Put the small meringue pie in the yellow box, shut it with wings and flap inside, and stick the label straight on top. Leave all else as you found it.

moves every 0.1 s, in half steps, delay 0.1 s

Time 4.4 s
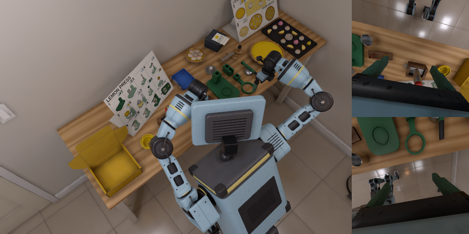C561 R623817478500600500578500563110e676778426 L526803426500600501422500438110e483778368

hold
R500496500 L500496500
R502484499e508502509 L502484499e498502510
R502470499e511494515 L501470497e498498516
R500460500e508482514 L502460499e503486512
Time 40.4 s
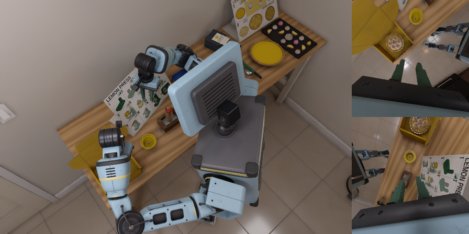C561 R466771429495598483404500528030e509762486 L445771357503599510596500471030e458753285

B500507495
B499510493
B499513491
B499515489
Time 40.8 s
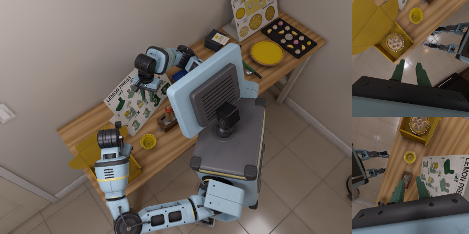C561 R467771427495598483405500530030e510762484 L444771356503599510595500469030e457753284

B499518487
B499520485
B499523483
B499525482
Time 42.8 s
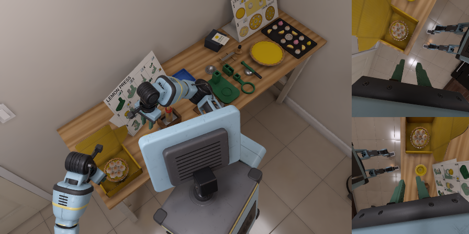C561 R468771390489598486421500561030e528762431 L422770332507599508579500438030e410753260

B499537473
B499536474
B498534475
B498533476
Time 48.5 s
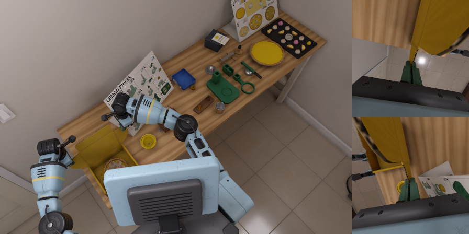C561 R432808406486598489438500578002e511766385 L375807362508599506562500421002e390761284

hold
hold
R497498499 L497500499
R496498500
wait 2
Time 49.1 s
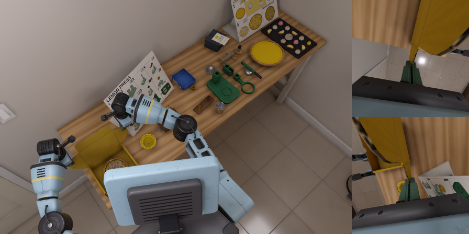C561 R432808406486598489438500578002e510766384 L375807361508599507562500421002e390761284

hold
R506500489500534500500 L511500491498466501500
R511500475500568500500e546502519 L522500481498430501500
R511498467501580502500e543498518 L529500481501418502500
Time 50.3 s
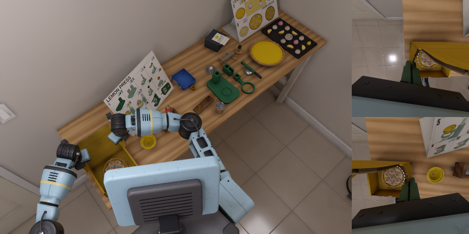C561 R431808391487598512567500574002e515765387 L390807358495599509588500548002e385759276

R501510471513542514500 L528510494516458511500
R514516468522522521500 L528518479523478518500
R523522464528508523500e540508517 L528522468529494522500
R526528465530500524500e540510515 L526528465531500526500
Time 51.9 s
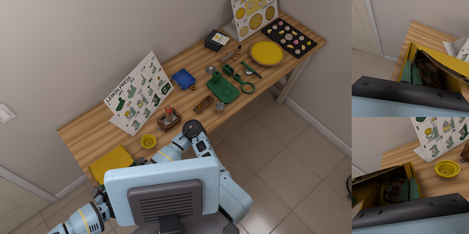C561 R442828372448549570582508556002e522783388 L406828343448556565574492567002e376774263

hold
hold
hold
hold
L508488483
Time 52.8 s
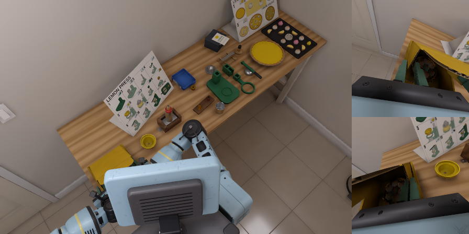C561 R442828372447549570582508556002e522783388 L407823337455561565574485566020e374772257

L476484471503510427510
L480482480502510429500
L488482488503510437500
L496484495504510444500
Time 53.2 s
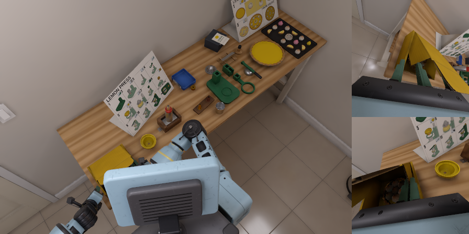C561 R442828372448549570582508556002e522783388 L403820331494573568562449560030e368768230

L501486497503508448500
L502486499502506451503
L504486500502506449500e503522477
L507484501503508446500e504544479
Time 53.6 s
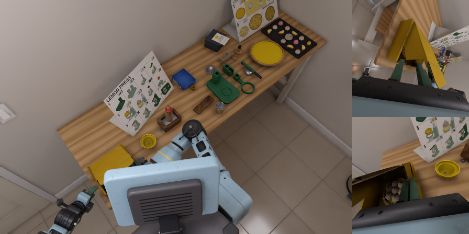C561 R442828372448549570582508556002e522783388 L403816330525567570541427555033e369768219

R500502500 L507484501503508446500e505558487
L508482503503508446500e507564495
L511478504501510438500e510566502
L512472503504512430500
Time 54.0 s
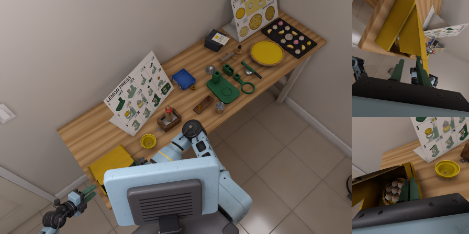C561 R442828372448549570582508556002e522783388 L405813331554549568511416552033e370779216

L513470505505512428503
L515472509502510431500
L516474512502508440495
L519484513501506458500
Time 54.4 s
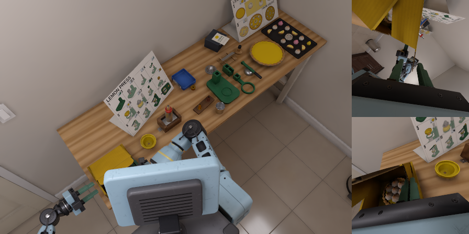C561 R442828372448549570582508556002e522783388 L407806332576513564471419551036e373793220

L523492518501504478494
L533496525500502491500
L533500525
L520500515
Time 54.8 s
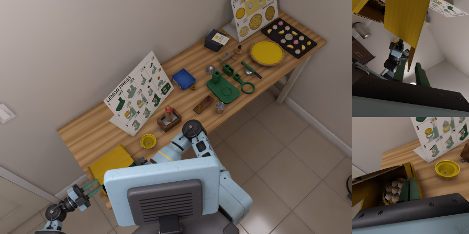C561 R442828372448549570582508556002e522783388 L413805337579501562460424551026e375799225

L506500504500500500474
hold
hold
hold
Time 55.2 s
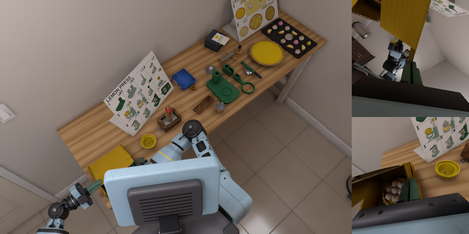C561 R442828372448549570582508556002e522783388 L414804338579500562460423551002e375800227

hold
hold
R500502500497500499518
hold
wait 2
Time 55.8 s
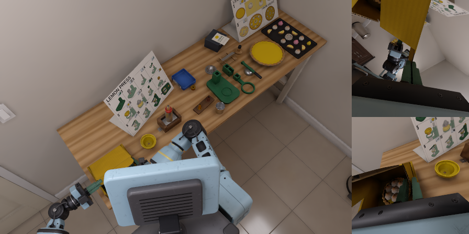C561 R442829372448550569582508556018e522783388 L414805338578500562460423550002e375800226

R503496497
R518486486
R531478482500494496503 L503506497510500507500
R541474493498480486500 L509524490540502531500
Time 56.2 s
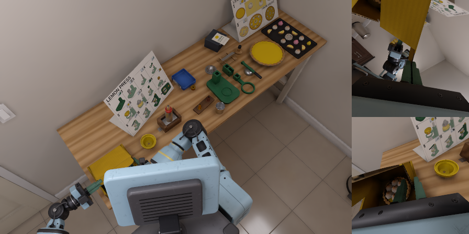C561 R444827370448550569582508556020e522783388 L414804338578500562460423551002e375800226

R549476513494466476505e591438528 L514540483565502552500
R557480534491450465500 L513548485576500558500
R552480545490440457506 L509548490577500560500
R536468537490442457500 L505544496571500556500
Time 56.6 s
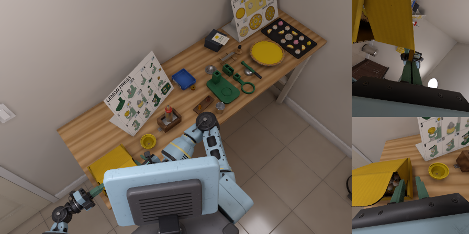C561 R454823373443562554566497575028e541771393 L417812335579500562489402514002e378807224

R518460527489446461507 L502540499566500552500
R504454520490448463500 L497538503563500549500e520530506
R496446515491450465500 L494536507561500550500
R490442511490450463507 L493534510561500550500
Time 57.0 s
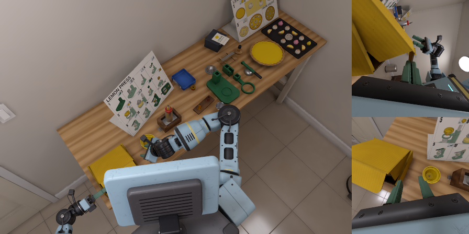C561 R459814379448582525528489595041e559755392 L417821334579500562527410465002e384816224

R485442506491446460500 L490534513565500552500
R481440502490442458512 L488532516566500552500
R471446489489444461500 L492520512544500535500
R456458475490450463514 L498506505512498512500
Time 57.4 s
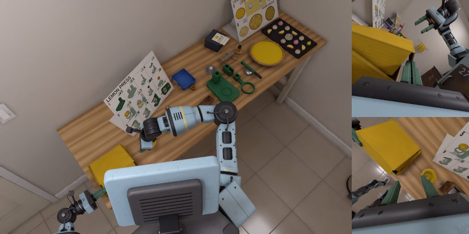C561 R456801381469595502485493599060e549745390 L415828337579500561554453430002e389823228

R441474460493456468500e373476475 L503486497476498484500
R429484448493460470514e368484464 L507470490446498461500
R423488444494460472500e363494451 L505458491433500451500
R425490448495462474500e369504442 L504454494431500447500
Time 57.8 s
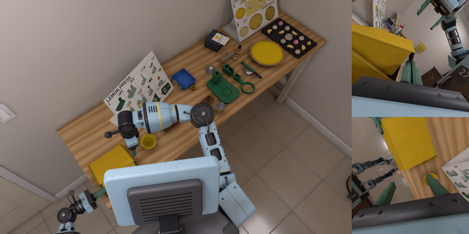C561 R444794373496599489452508587088e523741385 L416825337578500562549438438002e387821226

R451492467497476484500e415504456 L499448498431500447500
R484500488 L498452501434500450500
L499466503458500468500
L501486502484500489520
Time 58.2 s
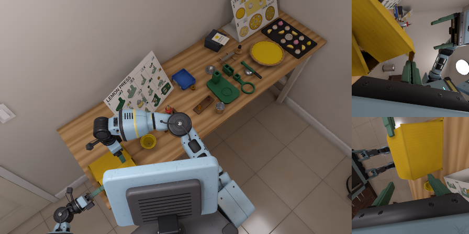C561 R433793365511598487438518577088e504741376 L416815336578500562516403480002e381812225

hold
hold
hold
L497500499
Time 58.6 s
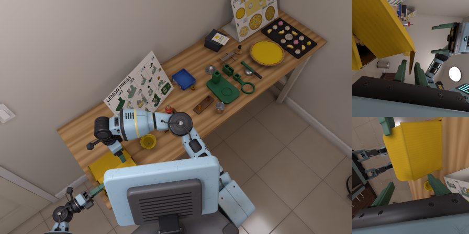C561 R434792365511599487439517577088e504741376 L416813336578500562511401487022e380811225

L480500485
L459500472501502502500
L451506478510506518497
R496500495 L456514495520512535500
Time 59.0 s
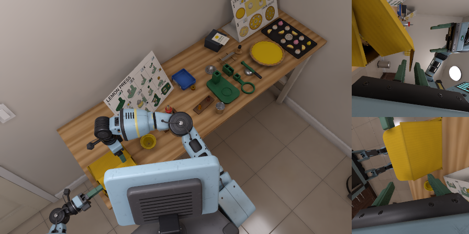C561 R434792366511599487439517577088e505741376 L411813333579501562512402486022e380810222

R467510475 L462520517528518553494
R434520448 L463524530533522564492
R415526430e415518437 L460526533537524569500
R413524431e418518427 L458526534538524571500
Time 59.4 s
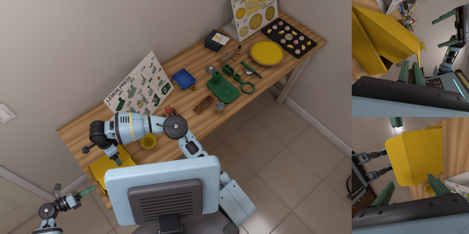C561 R427794360511599487439517577088e497743372 L402817335582520554543417465011e378806231

R435534448 L461524535538524571500
R462546469 L460528537538522571496
R484532489 L457526541538522571500
R495512498 L454524544538524571495
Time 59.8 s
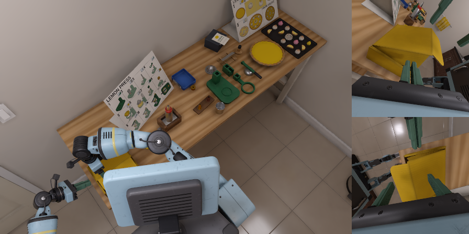C561 R412802348511598487439517577088e483749359 L393823343573547550568462437004e377801242

L455524546532520562500e499478533
L459526551526516550500
L465530559516510530500
L472532565508504514500
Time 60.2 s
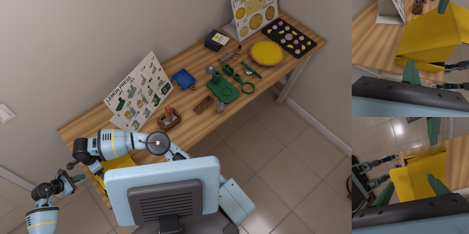C561 R412803348511599487439517577088e483750359 L383828353554565554563511423000e377797250

L477528562
L479524557
L481522550
L490514531
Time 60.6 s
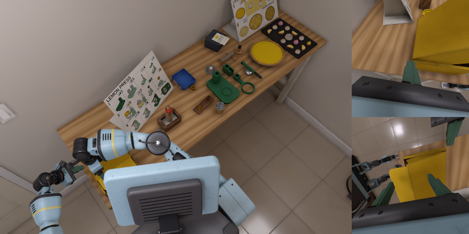C561 R412803348511599487439517577088e483750359 L378834367551566555560518422000e384796267

hold
hold
hold
R502524495 L513518510
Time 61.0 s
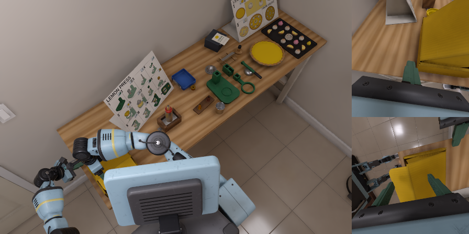C561 R412803348511599487439517577088e483750359 L376836370551566555561518422000e387794274

R507546490 L527534521
R509556490497500499500 L531542526
R509550490e505518511 L528534523500498500500
R509546485e506512508 L525528513
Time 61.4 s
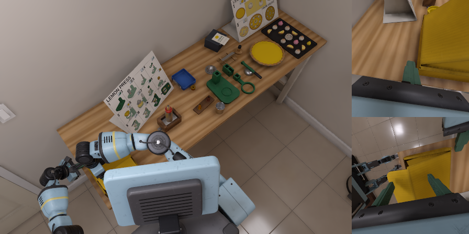C561 R413811346511598486439518577088e483753361 L381842374551566555561517423000e391796277

R511542484501500502497 L519518503
R508534488508500508500 L511506500
R506530493516500512494
R502522499523500518500
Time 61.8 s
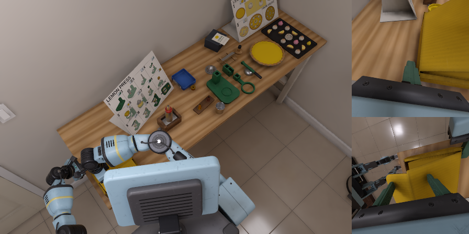C561 R415821343507599490438512578079e486755364 L385846376551566555562517423000e392799277

R499518503527500521492
R496516506528500523500
R494516507530500524492e505468496
R494514507530500524500e500466489
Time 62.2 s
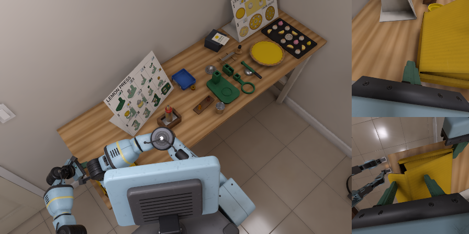C561 R415825343494600508438490578071e488751366 L385846376551566555562517423000e392799277

R492512508529500522491e495472485
R493512510529500522500e492478482
R493514510527500521497e489484481
R497518503522500516500e487490481
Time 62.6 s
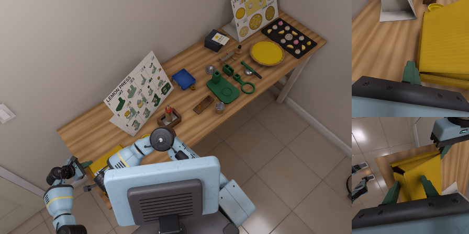C561 R414827345477593529442463573055e488745363 L385846376551566555562517423000e392799277

R500520500519500513504
R501524497514500511500
R503524497510500509509
R506520493497500497500
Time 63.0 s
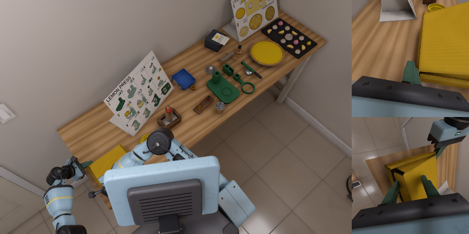C561 R414832344467585541447447566057e485744360 L385846376551566555562517423000e392799277

R509514490483500486511
R511508486472500477500
R512508484467500475508
R514516483473500479500
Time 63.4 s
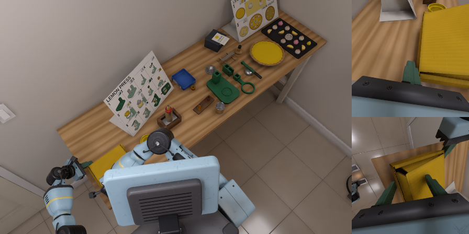C561 R416835342474591532443459571077e486747362 L385846376551566555562517423000e392799277

R511522486482500484504
R508526488486500489500e496522502
R507528490490500491500
R504528494493500494500 L500500500
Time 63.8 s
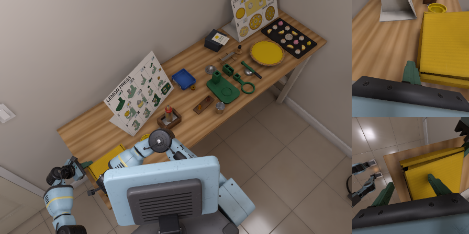C561 R418839339486598517439478576089e486752364 L385846376551566555562517423000e392799277

R505528496494500496500
R502516499
R502508499
hold
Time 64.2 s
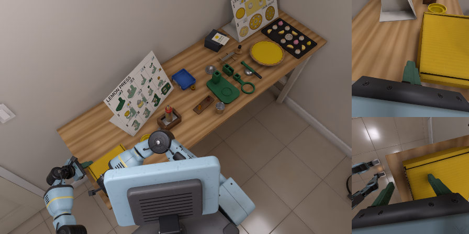C561 R419843339488598514439482577089e486756364 L385846376551566555562517423000e392799277

hold
hold
R502472499 L482478493
R503438501 L465456485
